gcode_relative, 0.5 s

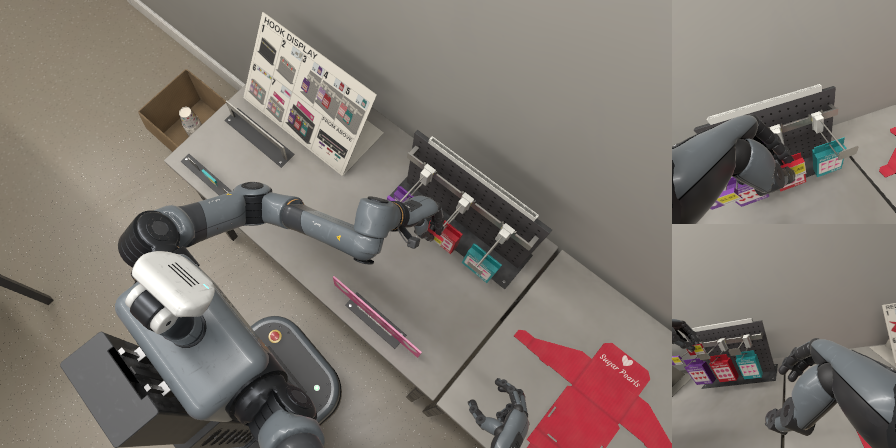R 420 -452 301, 17 72 -67, 98 -16 7, 53, tips 16 12 124, 27 82 125, 6 82 125, -13 40 66. L 584 -114 307, 7 -40 -91, -98 -18 0, 2, tips 17 -36 124, 24 -55 125, 6 -56 124, -14 -43 56. Base. Camera 176 -340 1584, 19 29 -94, 76 -65 -5

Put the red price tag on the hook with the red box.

T1 G91 G1 X0.0 Y0.0 Z0.0 A0.0 B0.0 C0.0 S53.5
T2 G91 G1 X7.4 Y1.8 Z-7.8 A-0.1 B0.5 C0.0 S0.1
